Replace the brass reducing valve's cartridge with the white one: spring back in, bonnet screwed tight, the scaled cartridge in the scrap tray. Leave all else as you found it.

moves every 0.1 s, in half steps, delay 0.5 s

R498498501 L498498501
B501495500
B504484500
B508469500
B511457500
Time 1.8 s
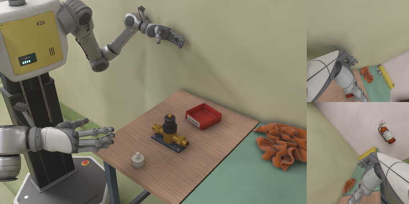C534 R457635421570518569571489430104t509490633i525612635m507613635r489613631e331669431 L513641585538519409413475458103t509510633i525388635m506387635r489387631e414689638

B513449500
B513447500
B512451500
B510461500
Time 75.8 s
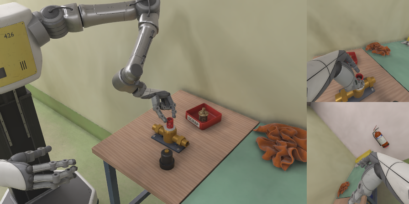C534 R438635391570518569571489430104t509490633i525612635m507613635r489613631e311669400 L509683500539579453423500436018t515474634i516426635m507452569r489454561e488597576

Lm500500502
Lm500499501r500500501
hold
hold
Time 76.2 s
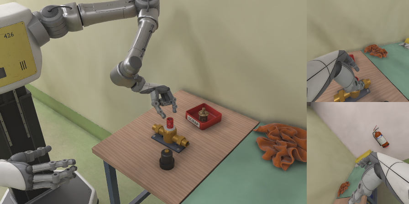C534 R438635391570518569571489430104t509490633i525612635m507613635r489613631e312669400 L509677495539579453423500436021t514476634i516423635m507453576r489456569e488596573

Lt499504501i501495501m499500505
Lt498514501i502484502m499498521
Lt496525500i505475501m498476544
Lt495529498i505473498m498442548
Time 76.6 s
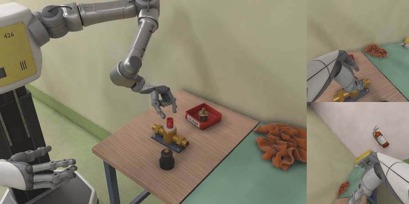C534 R438635391570518569571489430104t509490633i525612635m507613635r489613631e311669400 L509677496539579453423500436021t514476634i516423635m507453580r489457571e488596573

Lt497522497i507480497m501443532
Lm502460510
Lm502482501
Lt500501500
hold
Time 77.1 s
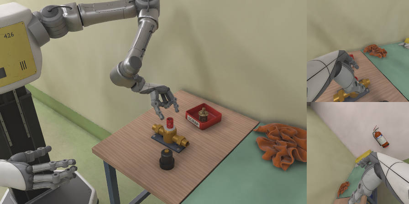C534 R438635391570518569571489430104t509490633i525612635m507613635r489613631e311669400 L509677496539579453423500436055t511494635i520402637m505443614r489457571e488596573

hold
L498496490505504507500t501493501i500506501m500504500e502490488
L499496477512512513500t502490501i500510501m500507500
L499494461521520520500t502488501i500512501m500510500
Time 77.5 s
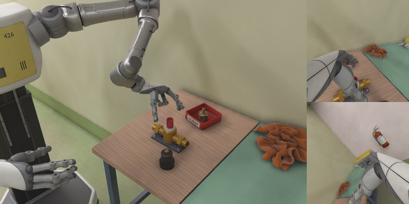C534 R438635391570518569571489430104t509490633i525612635m507613635r489613631e311669400 L509677496539579453423500436103t509510633i525388635m507389635r489457571e488596573

L499494449528526525500t502490500i500511500m500511500
L499494440530530531500t502490500i500510500m500511500
L500496435531532535500t502490500i500510500m500511500
L500504431533532534500t502490500i500510500m500511500
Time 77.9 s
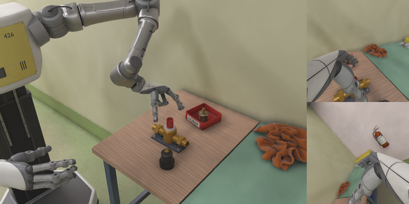C534 R438635391570518569571489430104t509490633i525612635m507613635r489613631e311669400 L509677494535582454422499438100t509507634i525391635m507389636r489457571e488594572

L499514429533532532500t501492500i500504500m500511500
L498534432526528526500t500498500i500504500m500505500
L496548443519520520500t500498500i500503500m500504500
L496548463511512511500t500498500
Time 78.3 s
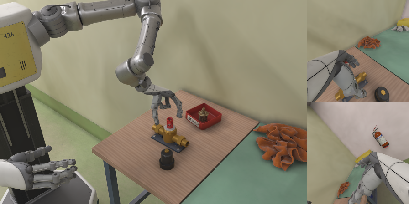C534 R438635391570518569571489430104t509490633i525612635m507613635r489613631e311669400 L508678483510594468412494453072t511493634i525406636m507403636r489457571e490592563

L496536480t500490499i500505499m500505499r500500498
L498518494t500499500i500501500m500501500r499500500
Lt500501500r500500501
L499500503500500500500m500498500r500500501
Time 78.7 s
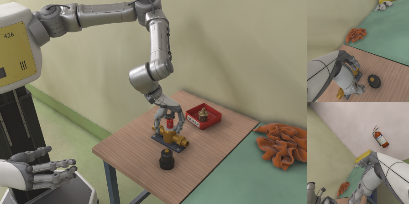C534 R438635391570518569571489430104t509490633i525612635m507613635r489613631e311669400 L507683469483598490406481470055t513485634i525413636m506414636r489457571e490597545

hold
hold
hold
hold
